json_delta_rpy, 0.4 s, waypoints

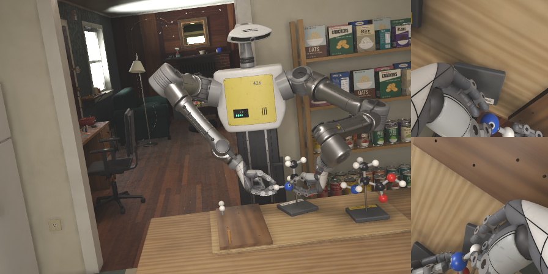R 526 86 126, 0 98 -18, 18 -17 -97, 0, tips 18 47 130, 27 77 138, 6 49 127, -11 46 60. L 547 166 120, -44 -87 -22, 31 -38 87, 18, tips 16 -34 134, 26 -67 135, 7 -70 136, -11 -44 72. Base. Camera 2174 163 648, -97 -18 -19, -16 98 -12

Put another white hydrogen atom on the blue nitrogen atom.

{"right": {"position": {"x": -1.0, "y": -6.2, "z": -4.0}, "rotation": {"roll": 2.4, "pitch": -2.0, "yaw": -0.5}, "grip": 0.30, "thumb": {"thumb_x": -3.4, "thumb_y": -19.6, "thumb_z": 4.2}, "index": {"index_x": -1.5, "index_y": 2.0, "index_z": -1.8}, "middle": {"middle_x": 1.0, "middle_y": 24.7, "middle_z": 7.4}, "ring": {"ring_x": 0.0, "ring_y": -1.0, "ring_z": 6.0}}, "left": {"position": {"x": -0.7, "y": 0.5, "z": 0.7}, "rotation": {"roll": 0.3, "pitch": 0.7, "yaw": 0.2}, "thumb": {"thumb_x": 0.3, "thumb_y": 0.7, "thumb_z": 0.5}, "index": {"index_x": -0.1, "index_y": 0.3, "index_z": 0.0}, "middle": {"middle_x": 0.1, "middle_y": 2.3, "middle_z": -0.3}, "ring": {"ring_x": 0.0, "ring_y": 0.0, "ring_z": -0.8}}, "base": {"forward": 0.2, "left": -0.1, "turn_left": 0.0}}
